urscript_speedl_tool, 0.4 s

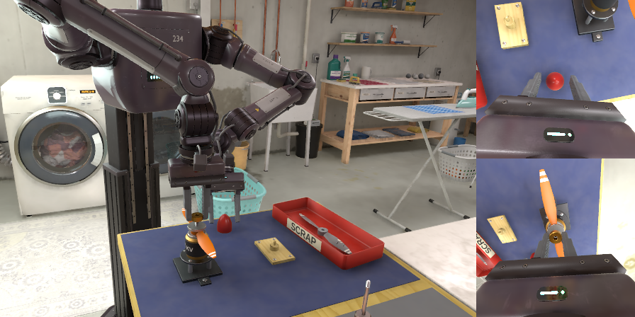R -77 368 737, 1 100 0, -96 1 -28, 25. L -22 470 915, 7 86 -51, -99 0 -14, 58. Camera 1366, 1 31 95, 100 -3 0

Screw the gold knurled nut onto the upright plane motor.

speedl(in_tool([0.000, 0.000, 0.025, 0.00, 0.00, 0.00]), a=5) # right
rq_move(255) # right
speedl(in_tool([-0.019, -0.002, 0.032, 0.00, 0.00, 0.00]), a=5) # left
rq_move(120) # left
